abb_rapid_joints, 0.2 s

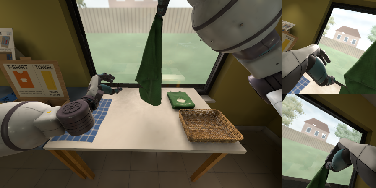R joints 120 32 -52 113 21 -96 67, 795 -88 646, 75 4 -66, 65 -25 72, 0, tips 21 48 154, 30 64 155, 7 61 154. L joints 103 64 -83 143 -7 -76 144, 675 139 338, 76 -54 -37, -65 -62 -43, 55, tips 21 -20 153, 30 -96 154, 6 -96 154. Torso joints 413. Base. Head 0 35. Camera 233 1 582, 82 0 -57, 0 -100 0
T_ROB_R: MoveAbsJ [120.0,32.2,-51.5,113.0,20.6,-96.0,67.5], vmax, fine, tool0;
T_ROB_R: g_MoveTo 0.0;
T_ROB_R: Set_thumb [21.0,47.9,154.1];
T_ROB_R: Set_index [30.0,63.7,155.3];
T_ROB_R: Set_middle [6.7,61.5,154.5];
T_ROB_L: MoveAbsJ [103.2,63.6,-82.9,143.4,-7.5,-76.2,143.5], vmax, fine, tool0;
T_ROB_L: g_MoveTo 55.0;
T_ROB_L: Set_thumb [21.5,-20.4,153.4];
T_ROB_L: Set_index [29.7,-95.9,154.1];
T_ROB_L: Set_middle [5.8,-95.8,154.4];
Set_torso [412.9];
Set_base [0.0,0.0,0.0];
Set_head [0.0,34.9];

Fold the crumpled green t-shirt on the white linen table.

T_ROB_R: MoveAbsJ [120.1,32.3,-51.5,113.1,20.5,-95.9,67.4], vmax, fine, tool0;
T_ROB_R: Set_thumb [24.4,77.8,142.4];
T_ROB_R: Set_index [28.5,43.2,146.4];
T_ROB_R: Set_middle [7.0,53.1,150.3];
T_ROB_L: g_MoveTo 55.1;
T_ROB_L: Set_thumb [21.6,-19.7,153.4];
T_ROB_L: Set_index [29.7,-96.0,154.1];
T_ROB_L: Set_middle [5.9,-96.2,154.4];
Set_base [0.0,-0.1,0.0];
